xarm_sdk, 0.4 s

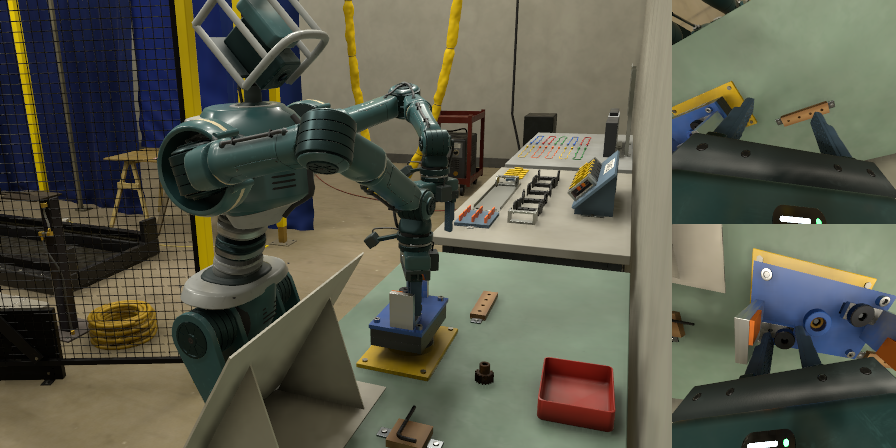R 404 -44 941, 0 0 -100, -42 91 0, 32. L 358 248 1013, 0 0 -100, 57 82 0, 80. Base. Camera 755 -1127 1434, -41 87 -27, 91 42 -3
right.set_servo_cartesian([404.4, -43.7, 940.6, -179.9, -0.2, -155.4])
right.set_gripper_position(245)
left.set_servo_cartesian([357.7, 247.8, 1012.6, -179.9, 0.0, 145.2])
left.set_gripper_position(620)
base.move(0.0, 0.0, 0.0)

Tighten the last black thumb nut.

right.set_servo_cartesian([405.2, -43.9, 940.8, -179.9, -0.2, -99.9])
left.set_servo_cartesian([357.8, 247.8, 1012.4, -179.9, 0.0, 145.2])
